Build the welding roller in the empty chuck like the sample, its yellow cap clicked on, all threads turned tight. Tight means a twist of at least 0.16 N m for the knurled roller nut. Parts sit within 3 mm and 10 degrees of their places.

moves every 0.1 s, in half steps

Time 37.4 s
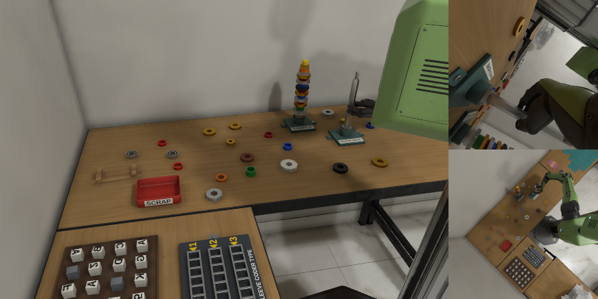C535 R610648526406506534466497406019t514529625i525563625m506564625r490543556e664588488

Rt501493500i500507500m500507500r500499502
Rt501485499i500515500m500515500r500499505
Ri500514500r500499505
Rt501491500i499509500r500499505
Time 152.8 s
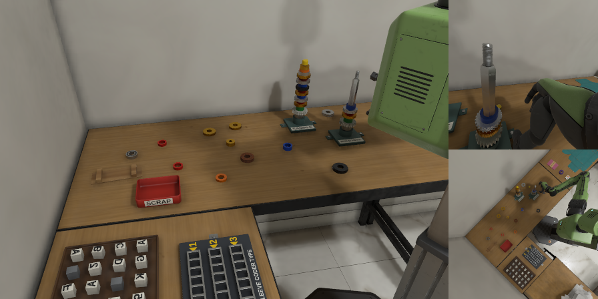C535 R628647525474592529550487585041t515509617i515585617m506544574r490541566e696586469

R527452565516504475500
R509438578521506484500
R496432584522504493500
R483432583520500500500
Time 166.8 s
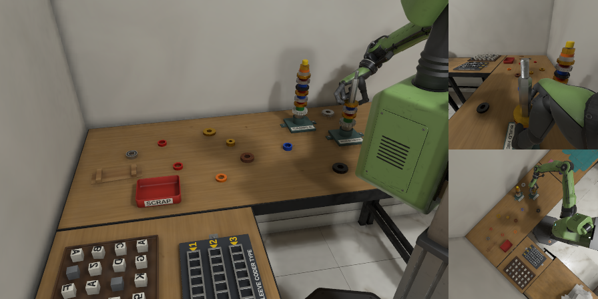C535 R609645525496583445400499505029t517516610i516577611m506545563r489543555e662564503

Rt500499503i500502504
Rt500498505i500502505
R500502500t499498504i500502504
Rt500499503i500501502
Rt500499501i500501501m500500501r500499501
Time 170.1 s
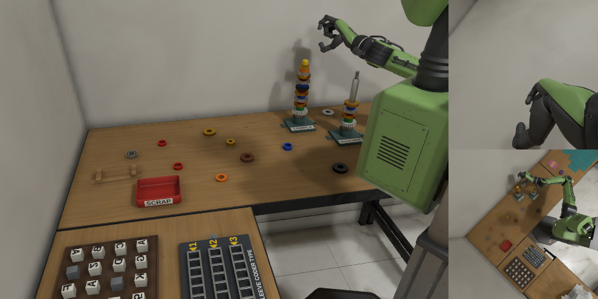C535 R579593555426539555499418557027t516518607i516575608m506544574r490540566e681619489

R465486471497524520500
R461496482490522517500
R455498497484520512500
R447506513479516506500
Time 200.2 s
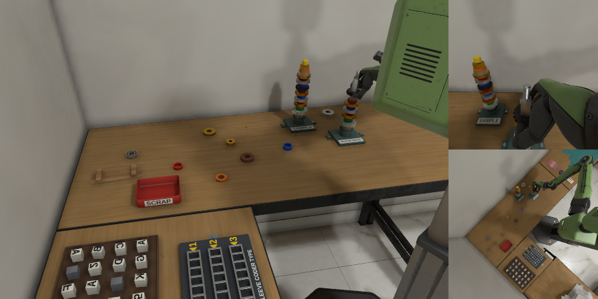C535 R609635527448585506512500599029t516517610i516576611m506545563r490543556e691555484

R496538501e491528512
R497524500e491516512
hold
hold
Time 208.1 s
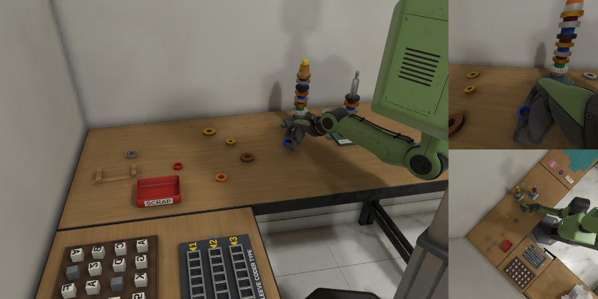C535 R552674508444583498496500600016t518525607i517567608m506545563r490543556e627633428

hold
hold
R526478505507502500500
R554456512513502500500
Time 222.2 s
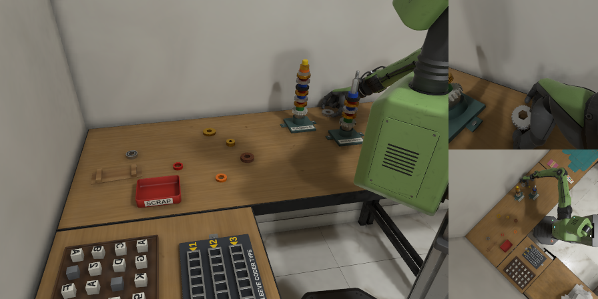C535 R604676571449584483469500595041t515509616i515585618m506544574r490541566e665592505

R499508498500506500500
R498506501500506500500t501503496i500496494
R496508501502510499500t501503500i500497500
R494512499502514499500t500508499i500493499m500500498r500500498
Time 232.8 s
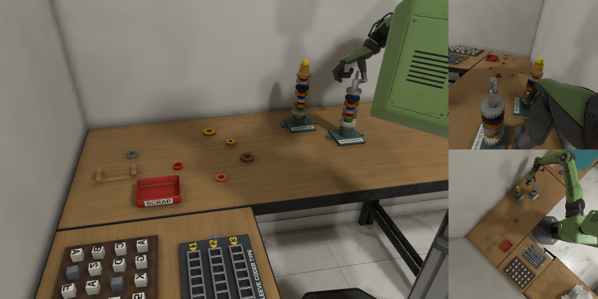C535 R611634545488594467402494518030t516516607i516577608m506544574r490540566e657543510

R505508556528524511500t500502499i500499500m500499500r500500499
R492498559526526511500i500499500r500500499
R476494551523530510500r500499500
R461498537517532512500t500501500r500500501
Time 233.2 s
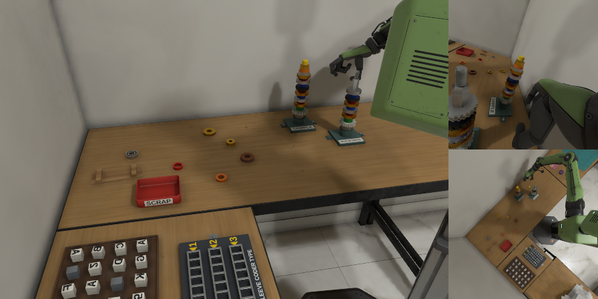C535 R609634556478596485407484533027t516517607i516576608m507543574r490540566e664547506

R454504522510536510500m500501500
R452506513505538504500
R454502512502538499500
R457496513500538497500
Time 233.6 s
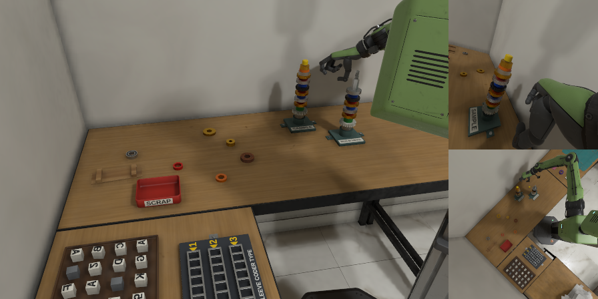C535 R599635560472596496420479556027t516518607i516576608m506544574r490540567e666549504

R458486517500538497500
R460478517503538498500
R464476512507538500500
R469474506511538502500
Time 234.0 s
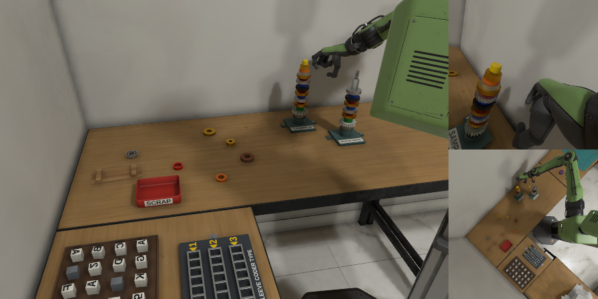C535 R590631564474596506438479576027t516518607i516576608m506544574r490540567e663545506

R476474498515536504500
R484476489516534505500
R492478479516534505500
R498480471515532504500
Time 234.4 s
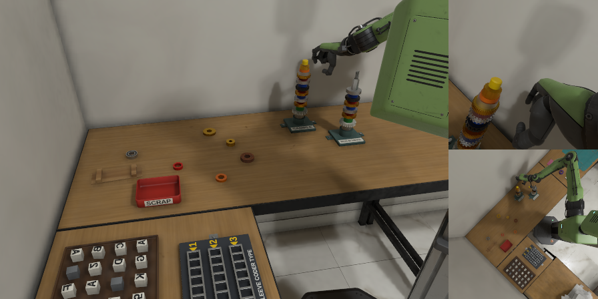C535 R586625562475593525463467587027t516518607i516576608m506544574r490540567e665547505

R507482462514532502500
R512486456513532500500
R516490445509532498500
R515496436503530498500
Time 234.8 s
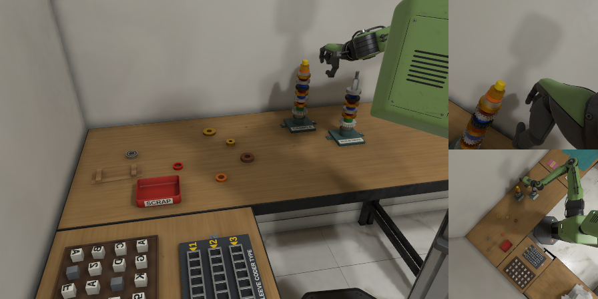C535 R589622552482591537483460590027t516518607i516576608m506544574r490540567e671561499

R509502426496530495500
R501510419489528496500
R486518415480520497500
R470524415475514496500
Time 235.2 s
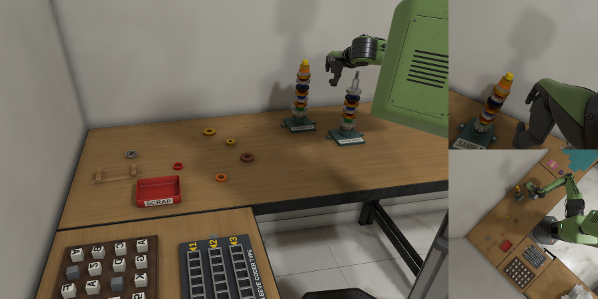C535 R589624537489594532497467595027t516518607i516576608m506544574r490540567e669591486

R448532421470506500500
R428536434470496503500
R411536449472490506500
R402534464474486509500
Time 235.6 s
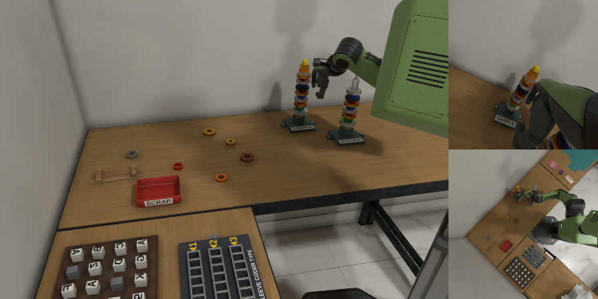C535 R572632521486599508496491599027t516518607i516576608m506544574r490540567e647618471

R398534477478484511500
R395532487484484512500
R394532495487484512500
R394534500490486513500
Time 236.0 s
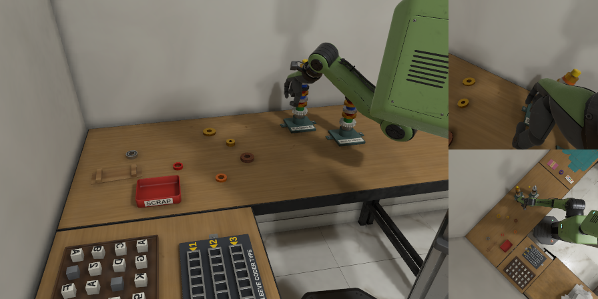C535 R553638518479598496486501599027t516518607i516576608m506544574r490540567e623627463

R395538504491486514500
R398540507494488515500
R399542509496490515500
R399544509496490515500
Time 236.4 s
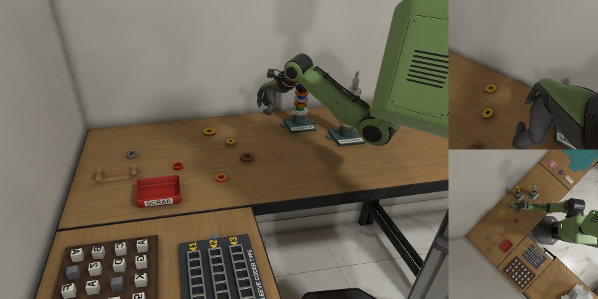C535 R530646519470595488476505597027t516518607i516576608m506544574r490540567e606628459

R402548506499492516500
R404552505499492516500
R408558502499494516500
R411560495499494516500
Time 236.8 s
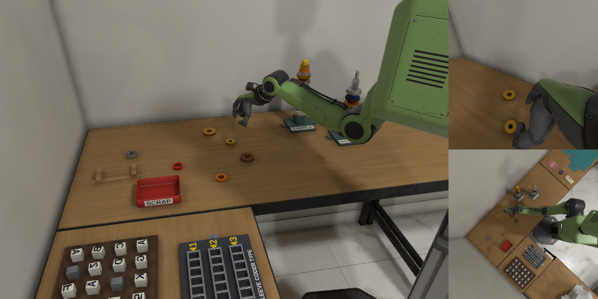C535 R508657520461591484469503595027t516518607i516576608m506544574r490540567e592625458

R420558490501494514500
R430552487500496513500
R449540489500498510500
R464530489502498509500
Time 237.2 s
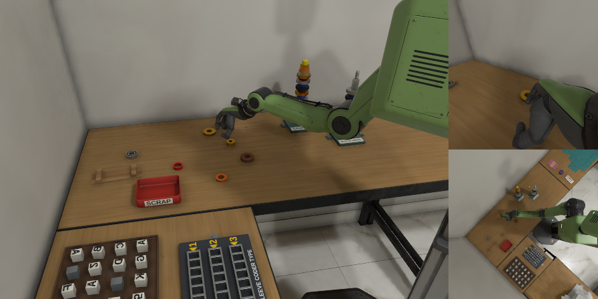C535 R492668516453587482465501594027t516518607i516576608m506544574r490540567e583621458

R482518493
hold
hold
R501500502
B500500507
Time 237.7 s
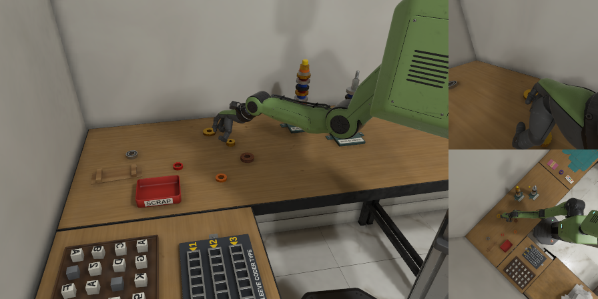C535 R490669516452586482465499594027t516518607i516576608m506544574r490540567e581621457

B500500523
R499500498 B500500542
R498500497500500500500 B500500555
R498502497 B500500557
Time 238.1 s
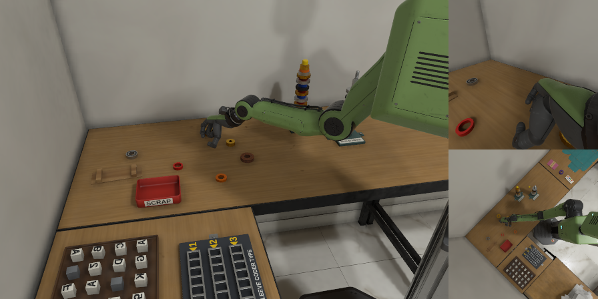C535 R477669503454586477455500589027t516518607i516576608m506544574r490540567e574621455

B500500549
B500500533
R501498502 B500500514
R502498503
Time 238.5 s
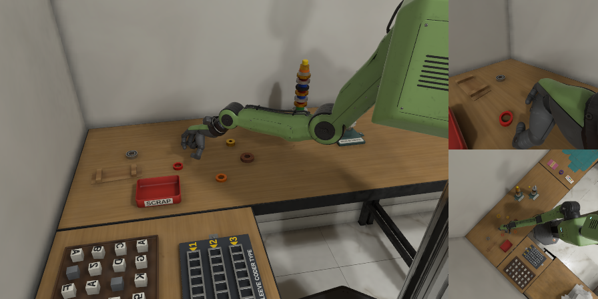C535 R466670489457586473446500584027t516518607i516576608m506544574r490540567e568621451

hold
hold
hold
R496500498
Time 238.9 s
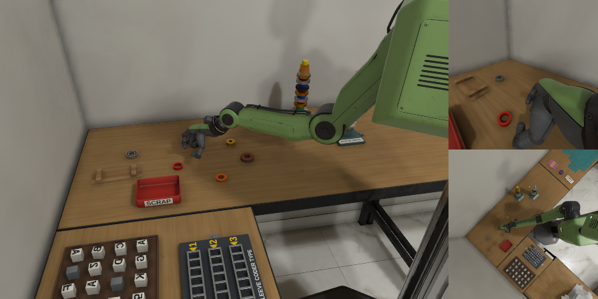C535 R467669490457586473446499584027t516518607i516576608m506544574r490540567e568621452

R481506484500496500500
R464512472500492500500
R459520469498492501500
R465524477498494501500
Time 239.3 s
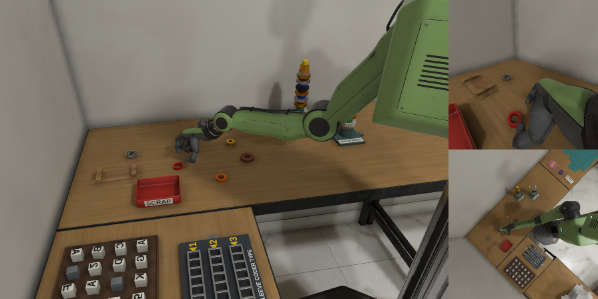C535 R462671486458586471443500582027t516518607i516576608m506544574r490540567e562617451

R477526482
R487524490500498500500
R494522495
R496518498
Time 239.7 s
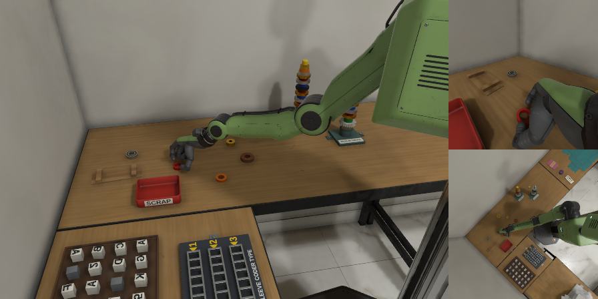C535 R457677483458586470441500581027t516518607i516576608m506544574r490540567e557614452

R500514500
R501510502
R501506502
hold
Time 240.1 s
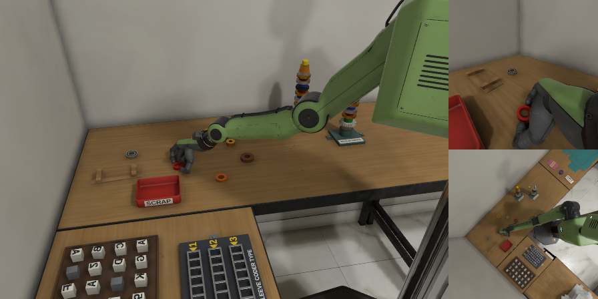C535 R457679483458586470441500581027t516518607i516576608m507544574r490540567e556613453

hold
Rt500504500i500496500
Rt501512500i501488500
hold
Ri501495500
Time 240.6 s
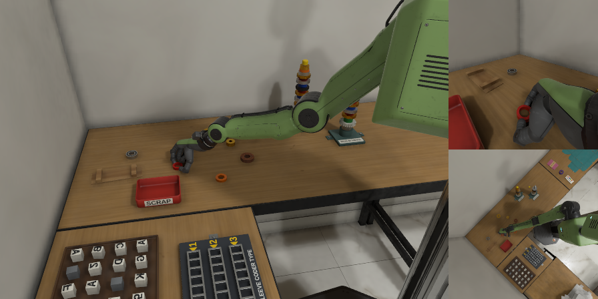C535 R457679483458586470441500581016t517525607i517568608m507544574r490540567e556613453

Rt499495499i500499499r500500499
Rt499499498i501495497m500500498r500500497
Rt500503498i502491496m500500497
Rt500506498m500500497r500500497
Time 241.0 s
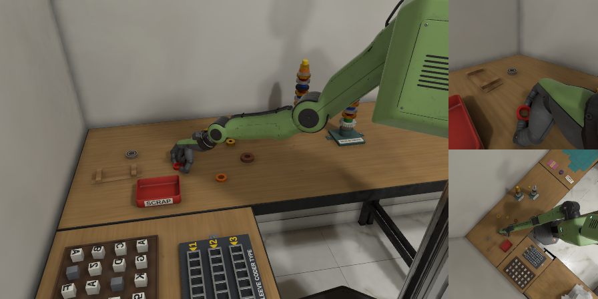C535 R457680483458586470441500581017t517523606i518566607m507544572r490540564e556613453

R500498500t500509498i501491498m500500497r500500497
R500490500t500509497i501490497m500500497r500500497
R500478500m500500497r500500497
R499464498500498500500t500506498i501492497m500500497r500500497
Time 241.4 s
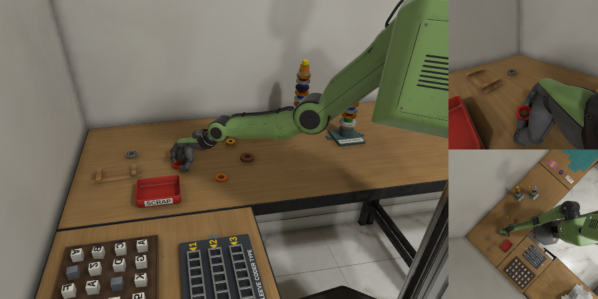C535 R457678483458586470441500581016t517525607i517567608m507544568r490540561e557614452

R499456498t500503499i501494498m500500497
R500460500m500500497r500501498
R500466500t500503498m500500497r500501498
R499480498m500501498
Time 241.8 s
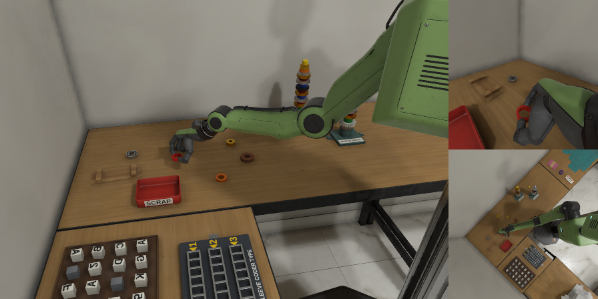C535 R457669483459586469441500580016t517524607i517567608m507544565r490541558e560616451

hold
Rr500501499
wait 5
R499500498
hold
hold
hold
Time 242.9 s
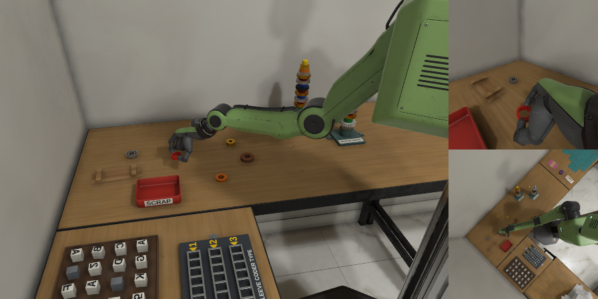C535 R457669482459586469440500580016t517525607i517567608m507545564r490542556e560616450

B500500497
B500500485
B500500468
R502498503 B500500452
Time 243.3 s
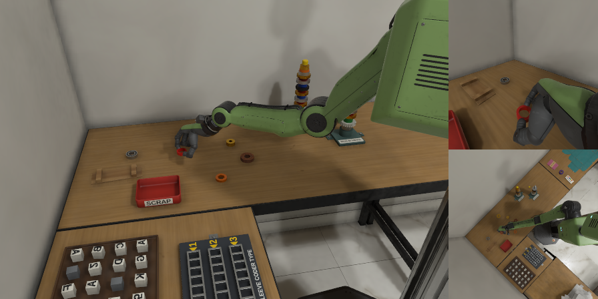C535 R461669488457586471444500583016t517525607i517567608m507545564r490542556e562616452

B500500440
R502500503 B500500432
B500500429
B500500430
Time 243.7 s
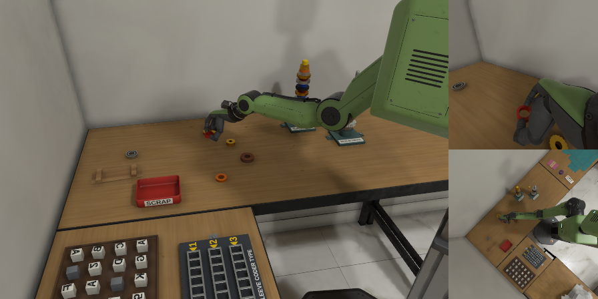C535 R483669515453586480461500592016t517525607i517567608m507545564r490542556e575616459

B500500436
B500500445
R499500498 B500500458
B500500474
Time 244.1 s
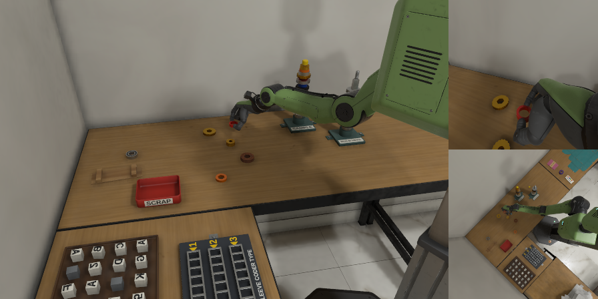C535 R506668534450586488478500597016t517525607i517567608m507545564r490542556e586616463

R499500498 B500500489
R496500498
hold
R500500500
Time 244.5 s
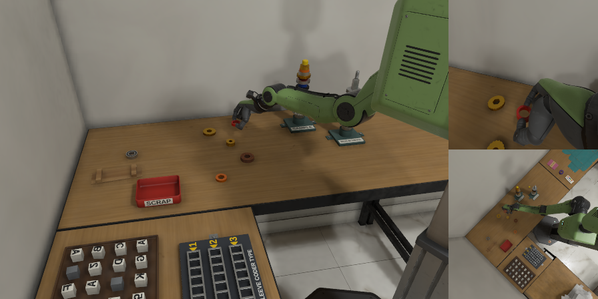C535 R507668534449586489478500598016t517525607i517567608m507545564r490542556e588616463

hold
hold
hold
R514470509504500499500
R532438516509500498500
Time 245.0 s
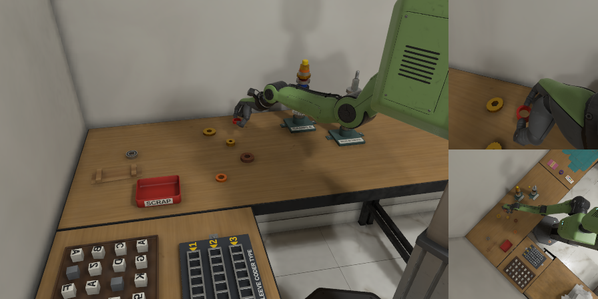C535 R509664536450586490478498598016t517525607i517567608m507545564r490542556e589616463

R545416516514498499500
R552410509516498498500i501493497
R557406502516498498500t500505498i501492496
R559408495516500498500i502491496m500500499r500501500
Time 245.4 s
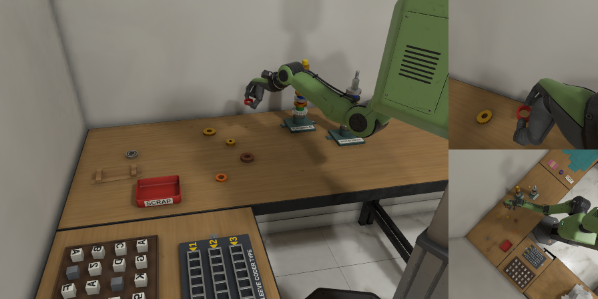C535 R521645537451587500477487597016t517525607i517567608m507545564r490542556e596621459

R563410490517500500500t501507498i502490496
R565412483517500500500t501508497i502489495
R570416480519500498500
R570418477520502500500
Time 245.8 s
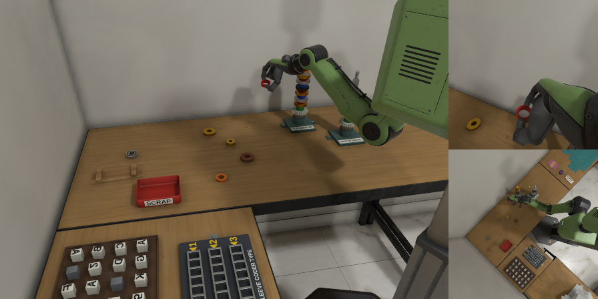C535 R535627534452587512478474594016t518524607i517567608m507545563r490543556e605626455

R573422477522504503500
R580426480526504505500
R588436486532506506500
R591444494533506507500
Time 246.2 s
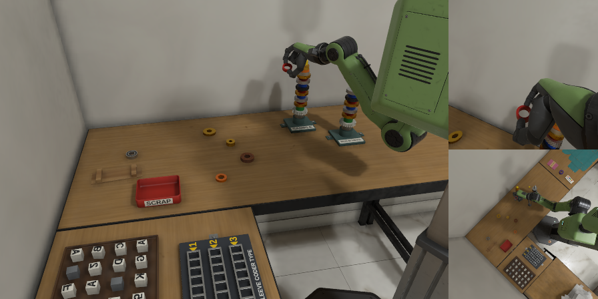C535 R553612531449580531482455587016t518524607i517567608m507545563r490543556e621629453

R594460504533502507500
R592472513533498507500
R584486514526490505500
R572494513518484501500t500507497i502490496
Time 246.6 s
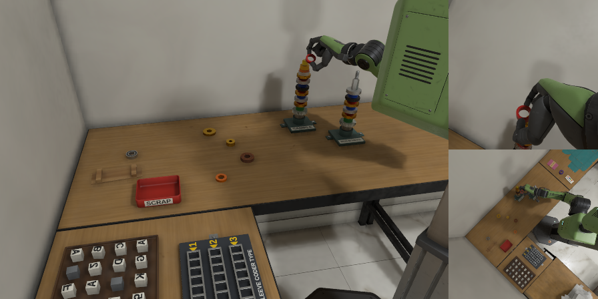C535 R571606534444570545481437575016t518524607i517567608m507545563r490543556e656622457

R559498508510478497500t499506497i501491496
R546500505505474494500t499503498i501494497
R537500502502470489500
R528498504499466488500
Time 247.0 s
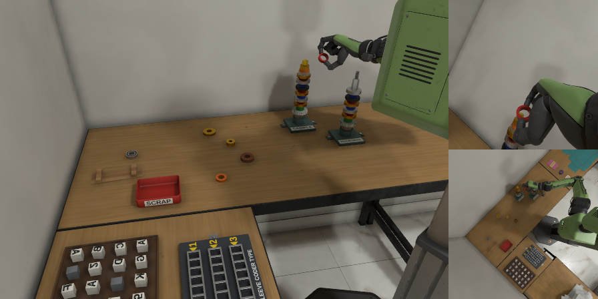C535 R581606534440572536463436567016t518525607i517567608m507545563r490543556e684596469

R521498504495464486500m500500501
R518498507492464486500
R517496510490466487500
R516492511490466487500
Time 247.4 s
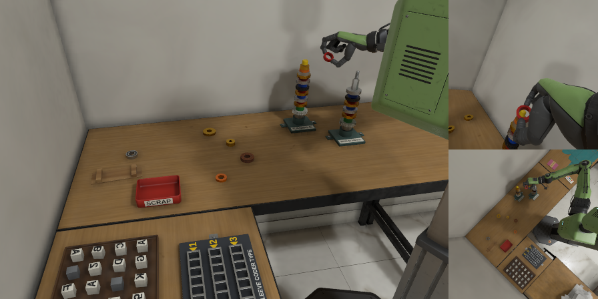C535 R585606535440579515441444558016t518525607i517567608m507545564r490543556e692566482

R520490510489466486500
R523490508488466484500
R524490502488468484500
R523490498488468484500
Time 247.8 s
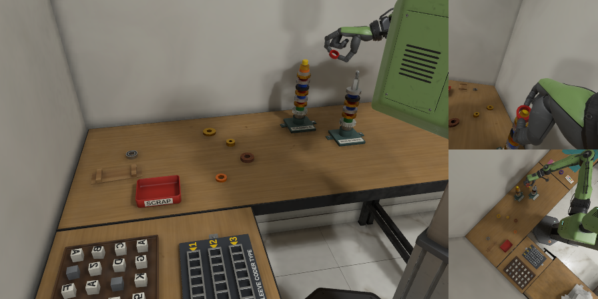C535 R589604535447585497425454547016t518525607i517567608m507545564r490543556e688545490

R525494494486468481500
R526496491483470480500
R526498488483472480500
R528500484484472479500
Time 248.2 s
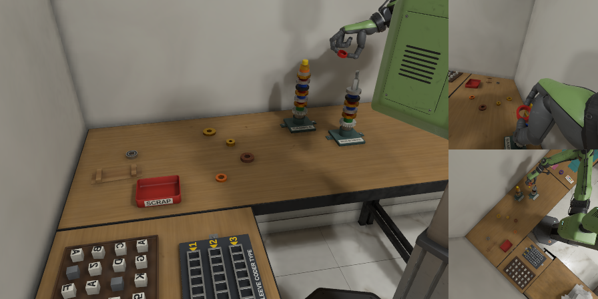C535 R596604532464590474409473531016t518525607i517567608m507545564r490543556e680531495

R528500481484472479500
R530500483484472479500
R531498484484472479500
R529496485484472482500
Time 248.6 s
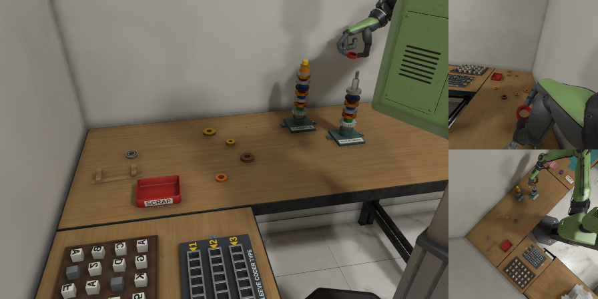C535 R604603528484590459402489514016t518525607i517567608m507545564r490543556e670523500

R528492487485474484500
R524492489486478485500
R518492494489482488500
R512494496492488493500
